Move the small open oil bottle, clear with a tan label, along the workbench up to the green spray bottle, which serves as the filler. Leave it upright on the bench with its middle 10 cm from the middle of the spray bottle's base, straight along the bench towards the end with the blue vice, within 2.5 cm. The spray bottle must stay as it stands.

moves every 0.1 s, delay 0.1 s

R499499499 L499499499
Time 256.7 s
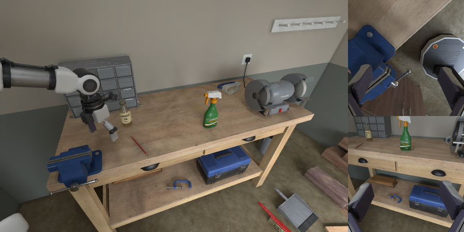C537 R644621317439507579579496562096e644556237 L434606363500600500590500457096e386524306

L499500501501499500500
L500502505503498500500
R500499499 L500505510507496499500
L500508516510494499500
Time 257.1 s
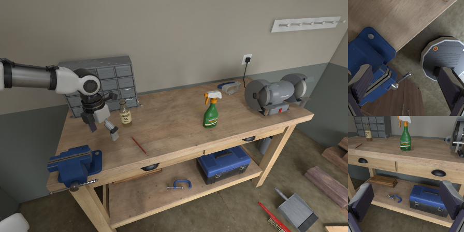C537 R644621317439507579579496562096e644556237 L434607365500600503591501458096e387524307

L499510521512492499500
L499512525514491500500
L500512527515490499500
L500512528516490498500
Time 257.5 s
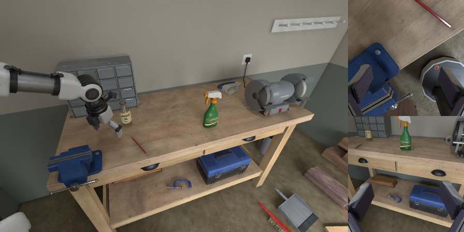C537 R644621317439507579579496562096e644556237 L434612375500598520595506470096e386526309

L499513529516490498500
L499513529516491498500
L500513531516491497500
L499513533516490497500
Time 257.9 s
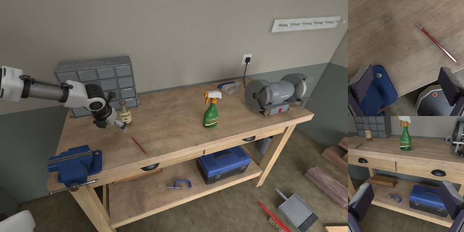C537 R644621317439507579579496562096e644556237 L434618387498592540599508485096e389529313

L499513533516490497500
L499513533516491496500
L500512530514493496500
L499510526512494496500
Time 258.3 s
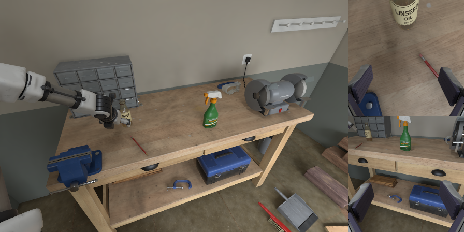C537 R644621317439507579579496561096e643556237 L434624401496582558600505501096e395530321

L499507520509495497500
L499505514507497497500
L499502508504498498500
L499500503502499499500
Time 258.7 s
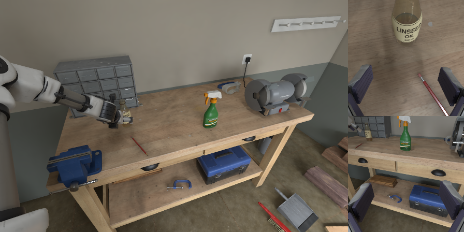C537 R644621316439507579579496562096e643555237 L434627409495575566600500507096e401532326

hold
hold
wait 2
L499499498
L499498497
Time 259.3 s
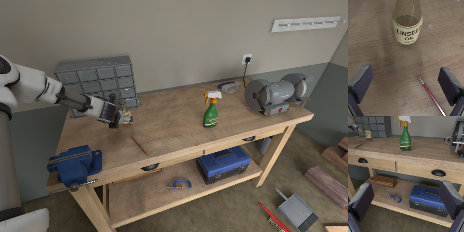C537 R644621317439507579579496562096e644556237 L434627410495574567600500508096e402532327

hold
hold
hold
L499502507
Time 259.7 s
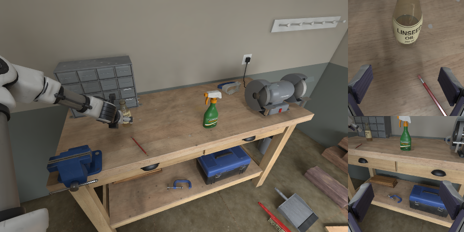C537 R644621317439507579579496562096e644556237 L434627409495574567600500508096e401532327

L498505516
L497509527
L496512535
L496513539
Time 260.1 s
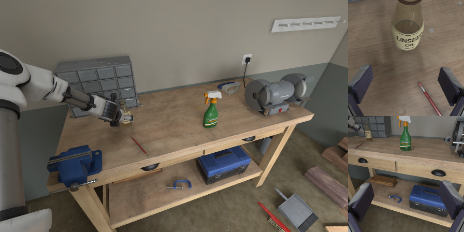C537 R644621317439507579579496561096e644556237 L433629416495575566600500508096e407534331

L496511538
L497507530
L498504522
L498502515
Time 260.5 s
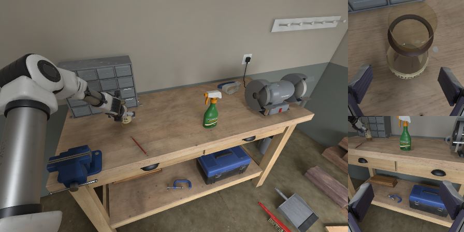C537 R644621316439507579579496561096e643555237 L431635431495575566600500508096e418540339

L499501511
L499500506
hold
hold
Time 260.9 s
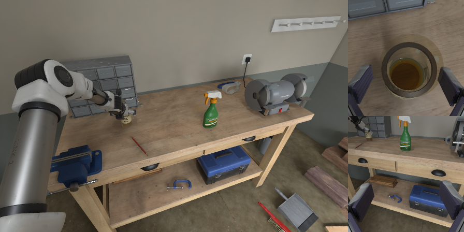C537 R644621316439507579579496562096e644555237 L431636437495575566600500508096e422543342

L499499498501500500460
L500499498500500500460
L500500498500500500460
L500500498500500500461
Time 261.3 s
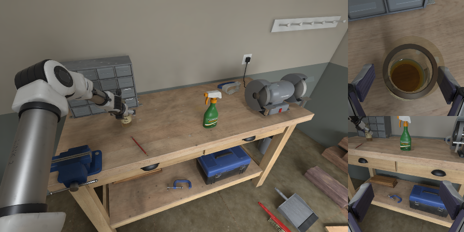C537 R644621316439507579579496562096e644555237 L431635437495574567600500508091e422543342

hold
hold
L499499498
L499496498
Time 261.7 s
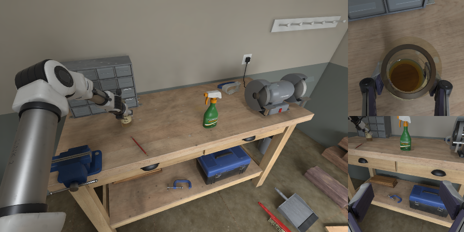C537 R644621316439507579579496562096e643556237 L431635437495574567600500508057e422543342

L499491498
L500484497
L500480497
L500481497
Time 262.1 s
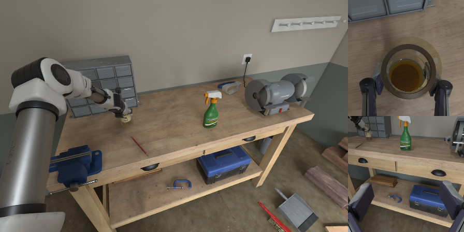C537 R644621316439507579579496562096e644555237 L431632437495575566600500508057e421541340

L500486498
hold
L500497499
hold
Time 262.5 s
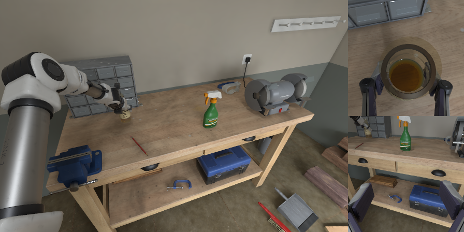C537 R644621316439507579579496562096e644555237 L431627437495575566600500508057e420538339

hold
hold
hold
L500499497
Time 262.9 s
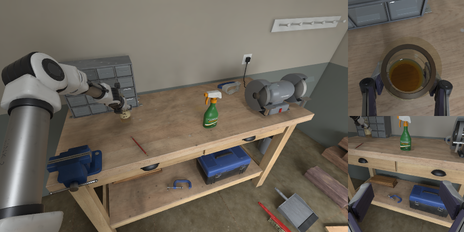C537 R644621316439507579579496562096e644555237 L431627437495574567600500508057e420538339

hold
hold
hold
L507497497501502500500
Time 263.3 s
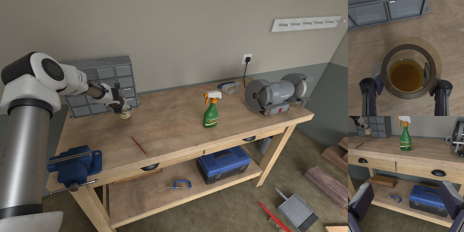C537 R644621316439507579579496562096e644555237 L431627437495574567600500508057e420538339

L516496496501504500500
L527495495501507500500
L537494494501510500500
L546494493501513500500
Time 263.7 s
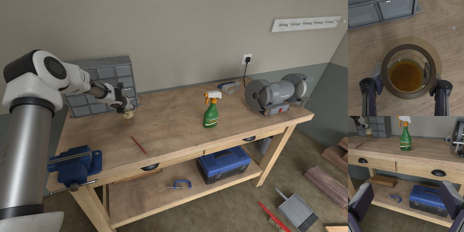C537 R644621316439507579579496562096e644555237 L437626436498574567600500502057e423537339

L551495492501515500500
L553497492501516500500
L554499492501516499500
L554500492501517499500
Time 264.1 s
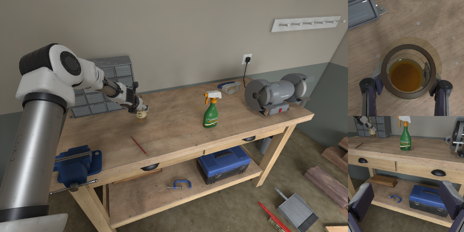C537 R644621316439507579579496562096e643555237 L457624434511573567598501483057e433533339

L554500492501517499500
L554500491501518499500
L554499491500518499500
L553499491500518500500
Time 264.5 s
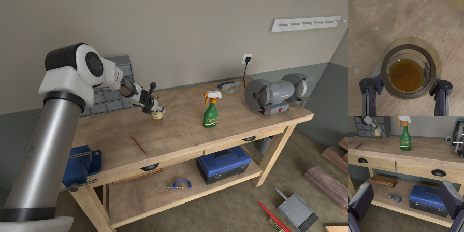C537 R644621316439507579579496562096e643555237 L480624432527572563592500460057e446533340

L554500491499519500500
L553499492499518500500
L552499493500518500500
L553501493500518500500
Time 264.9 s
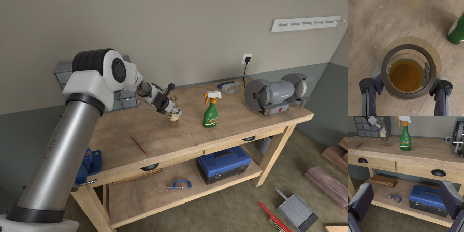C537 R644621316439507579579496562096e643555237 L502624429542573554579500438057e459535341

L552504493500517499500
L544510493500515499500
L535516494499513500500
L520518496499509500500
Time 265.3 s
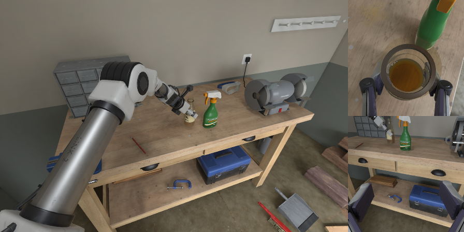C537 R644621316439507579579496562096e643555237 L522626427552574543564501423057e471543341

L508517498
L500514499
L498510499
hold
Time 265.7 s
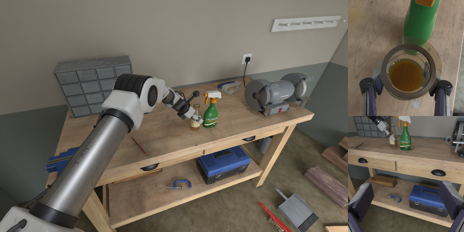C537 R643621316439507579579496562096e643555236 L530634426556575537555500417057e475551343

hold
L498500499500501500500
hold
hold
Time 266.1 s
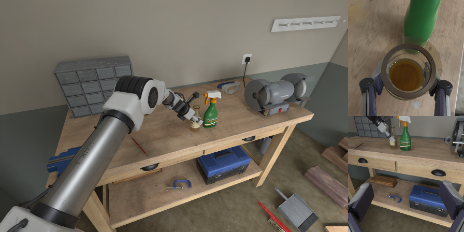C537 R644621316439507579579496562096e643555237 L530635426556574537555500417057e475552343

L499501499500500500521
hold
hold
hold
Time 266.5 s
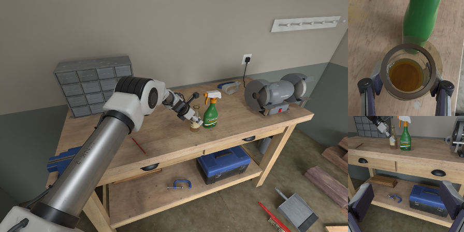C537 R644621316439507579579496562096e643555237 L530636426556574536555500416068e475553344

L497498497
L492496494
L486494491
L478490485
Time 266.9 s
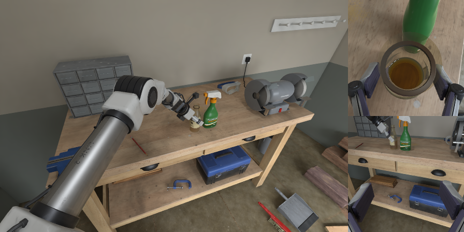C537 R644621316439507579579496562096e643555237 L529635425556574537555500416078e474551343

L471486480
L465479477
L463474476500500500515
L467471478
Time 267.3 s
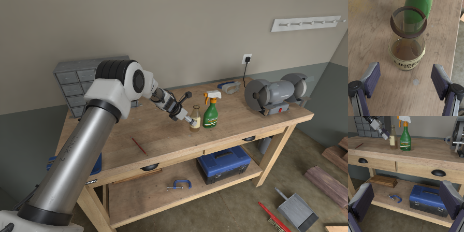C537 R644621316439507579579496562096e643555237 L518630418556574537555500416078e466539341

L473472482499500501514
L481478487
L487485491
L493492495
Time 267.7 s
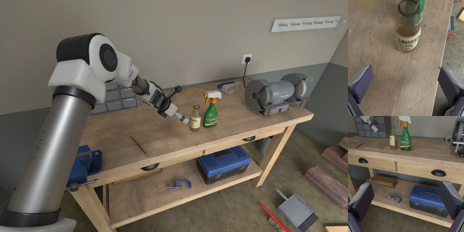C537 R644621316439507579579496562096e643556237 L507619412556574537555500417096e454526336

hold
hold
hold
hold
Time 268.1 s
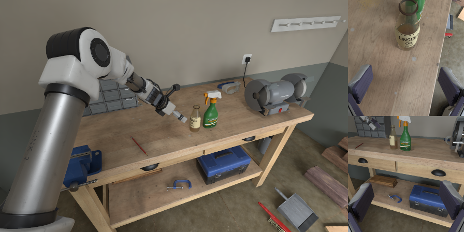C537 R644621316439507579579496562096e643555237 L506617410556575537555500417096e452524335

hold
L498500500
hold
hold
hold
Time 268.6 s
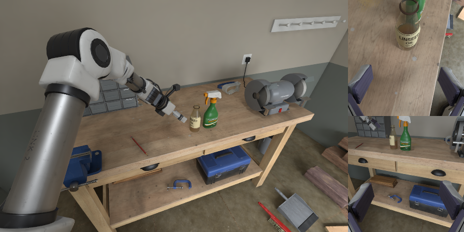C537 R644621316439507579579496562096e643555237 L506617411556575537555500416096e452525335

hold
hold
hold
hold
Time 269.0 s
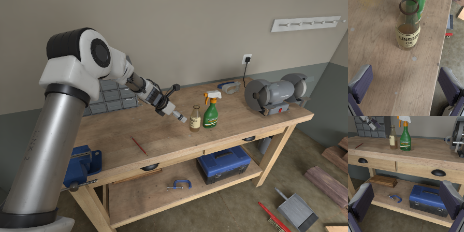C537 R644621316439507579579496562096e643555237 L506617411556575537555500416096e452525335

hold
hold
hold
hold
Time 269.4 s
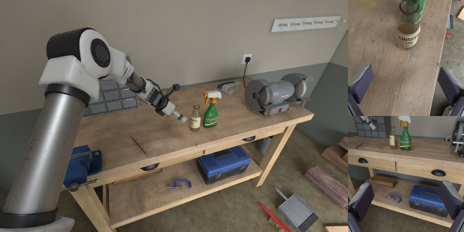C537 R644621316439507579579496562096e643555237 L506617411556575537555500417096e452525335

done
